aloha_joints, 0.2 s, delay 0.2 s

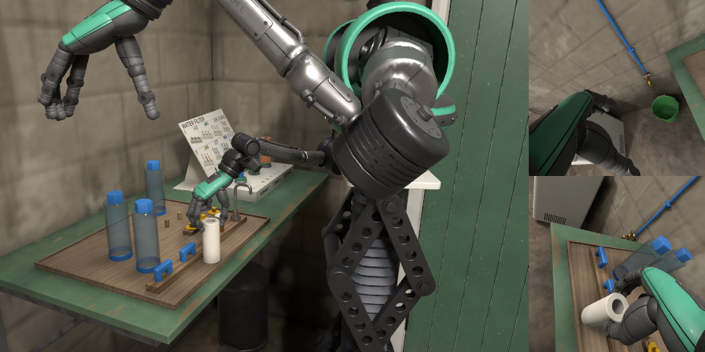R joints 3 13 -36 114 6 -71 10, 380 2 110, 0 0 -100, 86 51 0, 38, tips 15 19 124, 24 72 125, 6 72 125, -10 40 64, -21 39 57. L joints 21 70 16 112 72 -96 15, 418 426 462, 0 0 -100, -100 0 0, 96, tips 15 12 123, 21 -106 124, 4 -106 125, -13 -107 122, -28 -104 102. Torso joints 433. Base. Camera 173 944 542, 7 -95 -30, -100 -8 1
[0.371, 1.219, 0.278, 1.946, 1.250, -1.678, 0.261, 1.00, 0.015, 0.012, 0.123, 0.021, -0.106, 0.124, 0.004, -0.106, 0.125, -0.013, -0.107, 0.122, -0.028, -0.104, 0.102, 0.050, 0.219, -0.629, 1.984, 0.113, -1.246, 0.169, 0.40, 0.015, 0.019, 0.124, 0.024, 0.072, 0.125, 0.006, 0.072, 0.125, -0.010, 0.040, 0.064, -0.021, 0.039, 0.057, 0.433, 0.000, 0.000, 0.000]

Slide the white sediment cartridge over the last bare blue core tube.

[0.371, 1.219, 0.279, 1.947, 1.250, -1.678, 0.261, 1.00, 0.015, 0.012, 0.123, 0.021, -0.106, 0.124, 0.004, -0.106, 0.125, -0.013, -0.107, 0.122, -0.028, -0.104, 0.102, 0.078, 0.211, -0.619, 2.050, 0.128, -1.339, 0.169, 0.24, 0.016, 0.033, 0.122, 0.023, 0.064, 0.124, 0.006, 0.066, 0.123, -0.010, 0.040, 0.059, -0.020, 0.040, 0.055, 0.433, 0.000, 0.000, 0.000]
